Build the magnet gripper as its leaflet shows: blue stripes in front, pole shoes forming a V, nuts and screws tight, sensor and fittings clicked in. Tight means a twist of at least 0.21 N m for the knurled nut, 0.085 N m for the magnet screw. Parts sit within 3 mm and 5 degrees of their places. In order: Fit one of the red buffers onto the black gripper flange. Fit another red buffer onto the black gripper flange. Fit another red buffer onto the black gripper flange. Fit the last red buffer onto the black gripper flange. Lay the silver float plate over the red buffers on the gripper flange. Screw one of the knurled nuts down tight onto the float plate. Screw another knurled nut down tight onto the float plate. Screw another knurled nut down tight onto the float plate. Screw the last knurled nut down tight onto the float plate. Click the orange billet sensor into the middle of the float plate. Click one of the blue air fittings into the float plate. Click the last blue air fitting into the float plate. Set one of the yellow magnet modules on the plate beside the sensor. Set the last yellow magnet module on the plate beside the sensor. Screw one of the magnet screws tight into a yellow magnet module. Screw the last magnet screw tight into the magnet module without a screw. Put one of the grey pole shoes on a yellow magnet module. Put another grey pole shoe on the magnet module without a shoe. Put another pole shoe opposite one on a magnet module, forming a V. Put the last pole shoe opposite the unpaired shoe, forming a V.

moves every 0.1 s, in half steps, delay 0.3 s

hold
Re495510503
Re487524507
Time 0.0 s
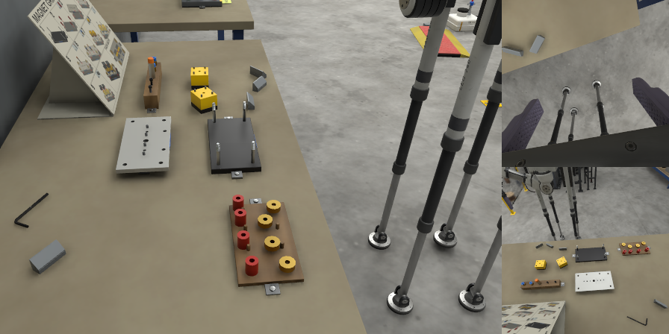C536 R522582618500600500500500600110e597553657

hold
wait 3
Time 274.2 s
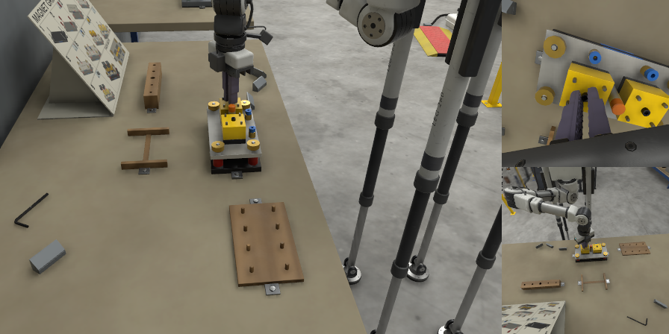C536 R488629494500600500559501419008e513561579

R499504502500614500500e500502500
R499502502500612500500e501496498
R499502502500612500500e499504502
R499502502500612500500
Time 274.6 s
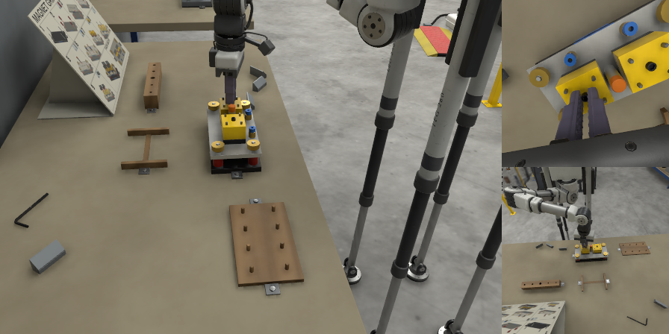C536 R488629494500600500476500403008e513562580

R499502502500606500510e504486498
R499502502500570500505
R499502502501530498500
hold
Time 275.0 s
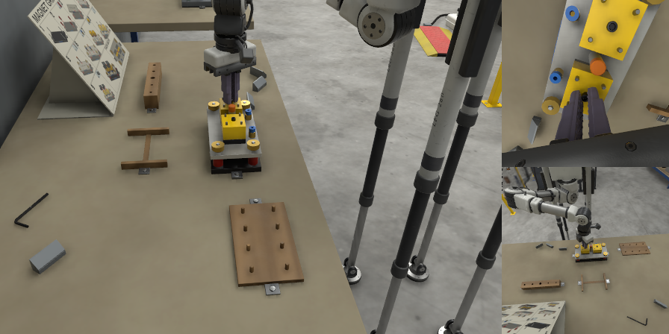C536 R488629494500600500415500447008e513562580

R500500500500502500500
hold
hold
hold
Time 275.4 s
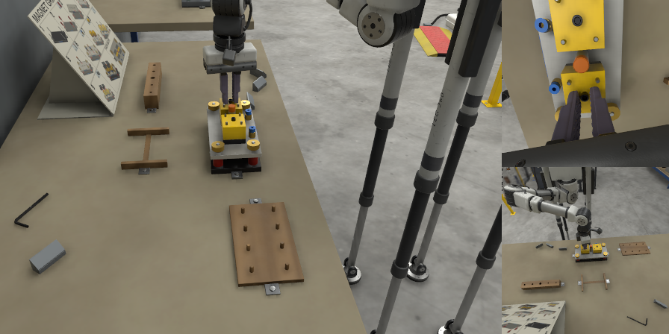C536 R488629494500600501403500475013e514560579

R500500500500454500500
R500500500500410500500
R500500500500386500500
R500500500500384500500
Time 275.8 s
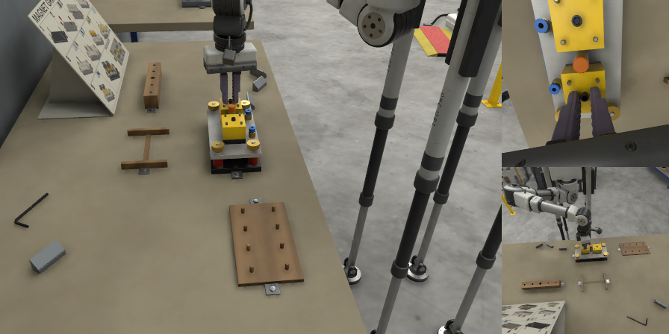C536 R488629494500600500403500474013e514560579

R500498500500384500500
R500500500500384500500e490538502
R500500500500384500500
R501500498500382500500
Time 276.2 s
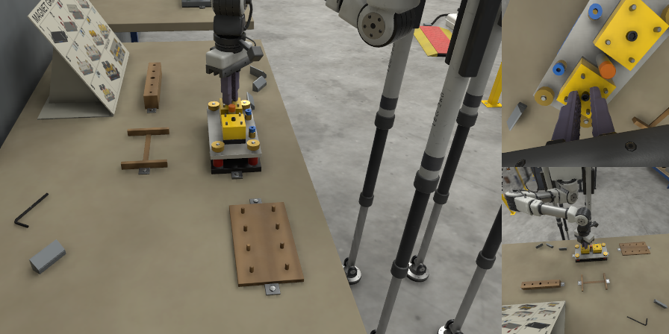C536 R488629494500600500449500414013e512565580

R500498500500384500500
R500498500500384500500
R500500500500384500500
R500500500500384500500
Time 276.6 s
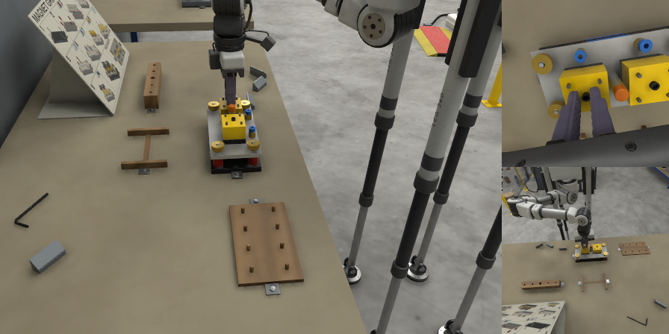C536 R488629494500600500527500404013e511572581

R500500500500384500500
R500500500499384502500
R500500500500384500500e494532501
R500500500500384500500
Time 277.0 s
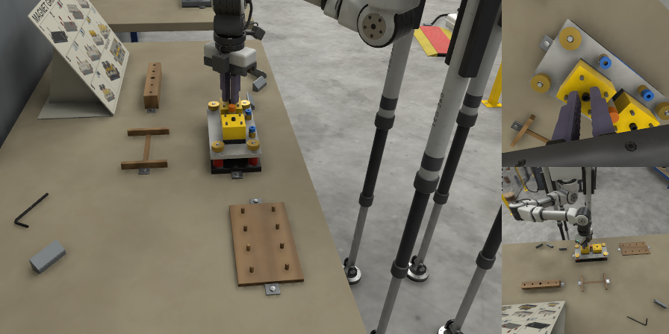C536 R488629494500600501588500452013e509577581

R500500500500384500500e497514497
R500500500500384500500e503486503
R500498500500384500500
R500498500500384500500
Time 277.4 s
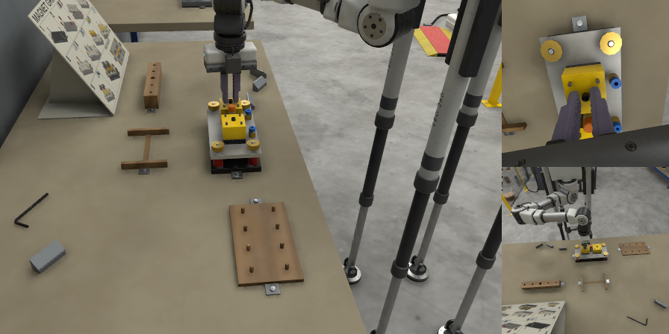C536 R488629494500600500598500521013e508583580

R500500500500382500500
R500500500500382500500e500496497
R500500500500384500500e503482500
R500498500500384500500
